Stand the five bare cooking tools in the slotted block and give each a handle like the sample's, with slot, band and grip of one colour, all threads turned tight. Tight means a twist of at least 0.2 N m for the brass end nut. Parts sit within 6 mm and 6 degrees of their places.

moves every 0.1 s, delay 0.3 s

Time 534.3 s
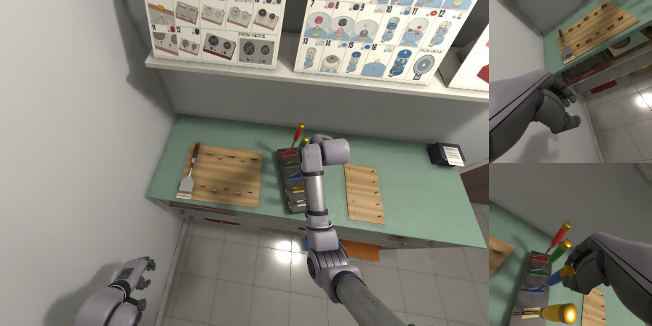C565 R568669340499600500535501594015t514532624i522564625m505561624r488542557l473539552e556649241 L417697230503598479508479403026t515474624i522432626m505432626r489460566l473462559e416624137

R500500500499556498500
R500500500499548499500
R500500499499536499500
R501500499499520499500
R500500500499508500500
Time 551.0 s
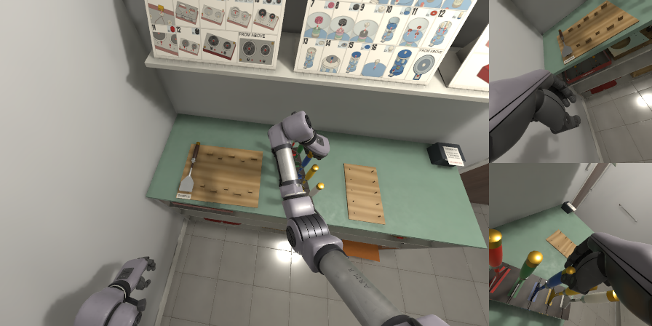C565 R568669340500600500600500500013t518533623i522560625m505563625r488543555l472540551e544636260 L417697230503598479508479403026t515474624i522432626m505432626r489460566l473462559e416624137

R500499500
Ri500501500m500501500
Rt500500499
Rt500498500i500503500m500502500
Rt499493500i501507500m500507500r500499503l500499502
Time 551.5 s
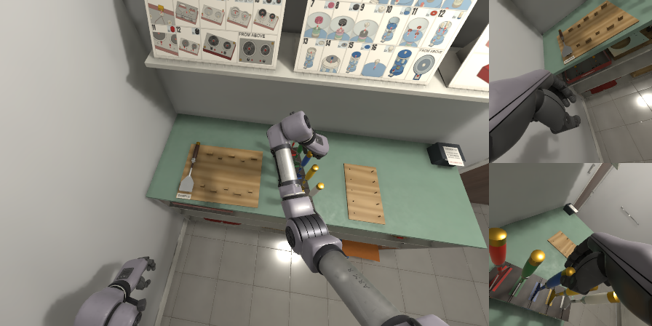C565 R567669341500600500600500503018t518530624i522562625m505565625r488543555l472540551e543636260 L417697230503598479508479403026t515474624i522432626m505432626r489460566l473462559e416624137

Rt498489500i501510500m500511499r500499505l500499504
Rt498492500i501507500m500507499r500499505l500499505
Rt498496500m500502500r500499505l500499505
Rr500499505l500499504
Rt499501501m500498501r500499505l500499504
hold
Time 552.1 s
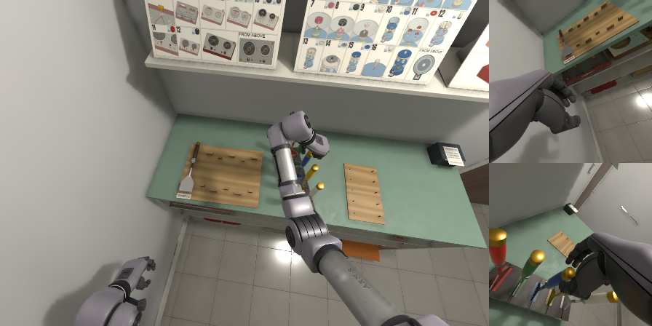C565 R567669341500600500600500503037t516521624i523572625m505574625r488542560l473539555e543636260 L417697230503598479508479403026t515474624i522432626m505432626r489460566l473462559e416624137

hold
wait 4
R500501500
hold
hold
hold
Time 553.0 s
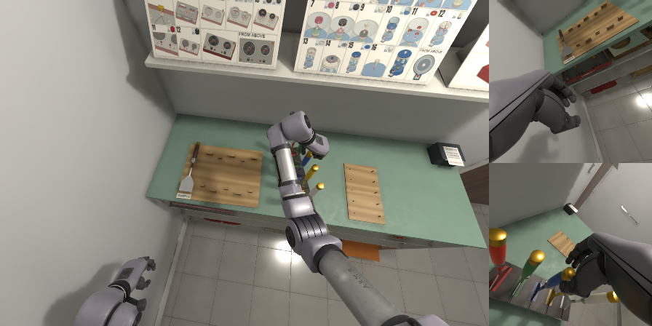C565 R567669341500600500600500503035t515521625i523572625m505572626r489541566l473538560e543636260 L417697230503598479508479403026t515474624i522432626m505432626r489460566l473462559e416624137

R500493500
R500486500500499500500t500499500i500502501m500501500
R500481499500494500500t500496500i500505501m500504500
R500480497500487500500i500504500
R501484495500478500500
R501490494500472500500
